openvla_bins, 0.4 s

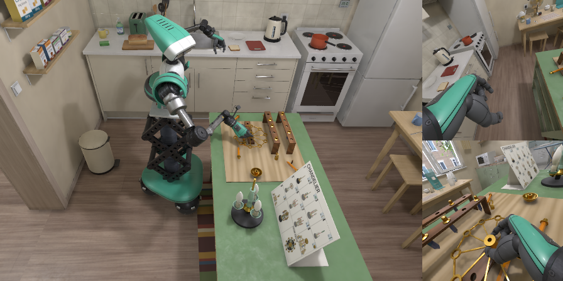R 263 -45 1845, 67 30 68, 38 65 -66, 13, tips 15 28 124, 15 66 125, 7 45 63, -10 42 56, -22 42 51. L 64 -658 2043, 9 87 49, -87 31 -39, 32, tips 15 -14 124, 15 -80 125, 7 -44 74, -10 -40 66, -21 -39 59. Base. Camera 1278, 4 -73 -68

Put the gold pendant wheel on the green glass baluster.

117 129 88 128 130 126 1 128 128 128 128 128 128 128 128 128 128 128 128 128 128 128 128 128 128 128 128 128 86 128 128 128 128 128 128 128 128 128 128 128 128 128 128 128 128 128 128
